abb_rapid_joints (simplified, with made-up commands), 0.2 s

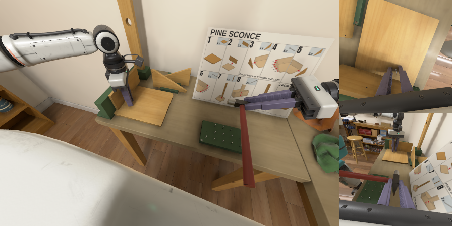R joints 66 55 -59 87 -49 74 -70, 489 -141 121, -5 87 -50, 100 6 0, 21. L joints 97 66 -98 109 92 -88 -18, 426 326 26, 0 0 -100, -87 -49 0, 20. Torso joints 293. Base. Head 20 52. Camera 141 26 414, 58 21 -79, 34 -94 0
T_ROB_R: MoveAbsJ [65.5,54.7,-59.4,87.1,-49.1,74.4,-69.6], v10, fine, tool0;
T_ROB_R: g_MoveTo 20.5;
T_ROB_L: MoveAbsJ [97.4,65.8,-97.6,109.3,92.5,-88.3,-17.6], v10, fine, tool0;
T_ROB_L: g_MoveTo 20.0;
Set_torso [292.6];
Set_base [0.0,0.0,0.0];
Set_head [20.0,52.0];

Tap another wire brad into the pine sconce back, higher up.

T_ROB_R: MoveAbsJ [65.5,54.6,-59.4,86.8,-48.9,74.6,-69.4], v10, fine, tool0;
T_ROB_R: g_MoveTo 0.2;
T_ROB_L: MoveAbsJ [97.2,65.8,-97.7,109.4,92.3,-88.0,-17.6], v10, fine, tool0;
T_ROB_L: g_MoveTo 0.0;
Set_head [19.9,52.0];
